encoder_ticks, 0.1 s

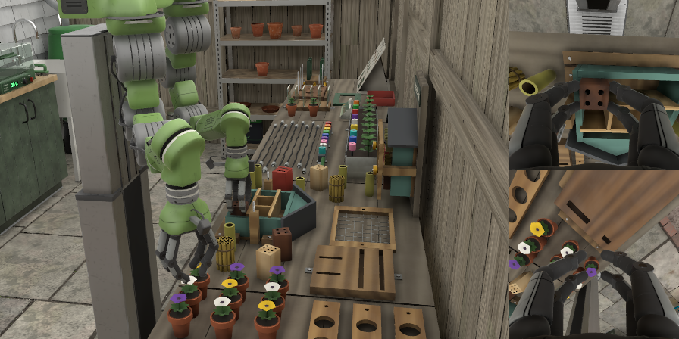R joints 61 -13 87 39 121 148 -165, 293 -573 208, 1 1 -100, -71 -70 -1, 20, tips 19 -18 147, 18 18 147, -18 18 146, -18 -18 147. L joints -49 -40 60 90 124 142 84, 268 -15 97, 1 0 -100, -1 100 0, 40, tips 18 28 146, 18 -28 146, -18 -28 146, -18 28 146. Torso joints 816. Base. Camera 609 -1493 771, -18 92 -35, 98 18 -3
2741,1905,3032,2487,3421,3728,166,20,19,-18,147,18,18,147,-18,18,146,-18,-18,147,1492,1590,2732,3072,3464,3659,3003,40,18,28,146,18,-28,146,-18,-28,146,-18,28,146,816,0,0,2048

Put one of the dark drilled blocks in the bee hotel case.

2741,1905,3032,2487,3421,3728,166,20,19,-18,147,18,18,147,-18,18,147,-18,-18,147,1492,1597,2714,3077,3476,3643,3015,25,18,18,143,18,-12,142,-18,-12,142,-18,12,142,816,0,0,2048
